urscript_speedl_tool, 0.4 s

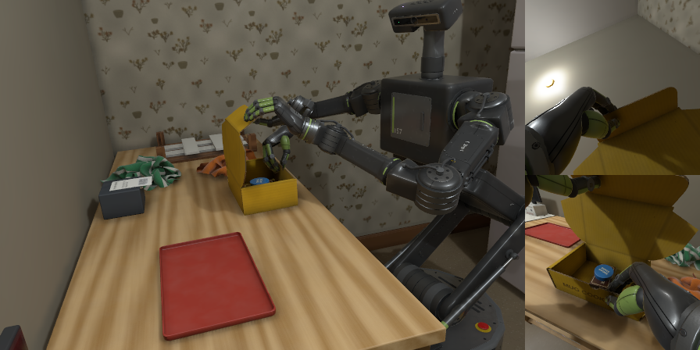R 18 391 1166, 4 86 -51, -95 -11 -27, 0, tips 15 40 123, 21 52 125, 6 52 124, -13 50 122, -26 51 109. L -50 212 1060, -98 18 10, 19 98 4, 0, tips 17 -43 123, 23 -55 125, 5 -53 125, -13 -52 123, -27 -54 110. Base. Camera 456, -3 33 94, 100 8 0

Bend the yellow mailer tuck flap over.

speedl(in_tool([0.000, 0.000, 0.000, 0.00, 0.00, 0.00]), a=5) # right
rq_move(255) # right
set_thumb([0.000, 0.000, 0.000]) # right
set_index([0.000, 0.000, 0.000]) # right
set_middle([0.000, 0.000, 0.000]) # right
set_ring([0.000, 0.000, 0.000]) # right
set_little([0.000, 0.003, 0.001]) # right
speedl(in_tool([-0.002, 0.066, 0.009, 0.20, 0.01, 0.08]), a=5) # left
rq_move(255) # left
set_thumb([-0.002, 0.002, 0.001]) # left
set_index([0.002, -0.003, 0.002]) # left
set_middle([0.000, 0.000, 0.000]) # left
set_ring([0.001, 0.007, -0.003]) # left
set_little([0.002, 0.002, -0.001]) # left
set_base([0.000, 0.000, 0.000])
